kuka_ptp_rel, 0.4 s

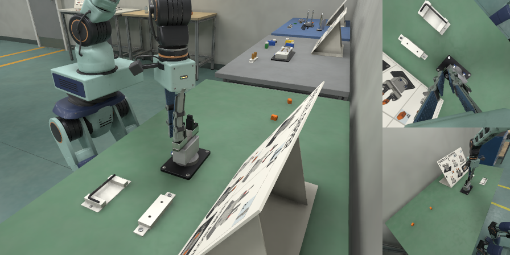R joints -11 39 -39 94 28 58 77, 532 -148 122, 0 0 -100, -91 41 0, 15. Torso joints 386. Base. Camera 919 -599 455, -53 70 -48, 80 60 0

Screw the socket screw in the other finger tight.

PTP_REL {A1 7.56, A2 -2.28, A3 11.43, A4 -1.16, A5 -8.57, A6 -1.93, A7 -41.07}
GRIP(15.3)
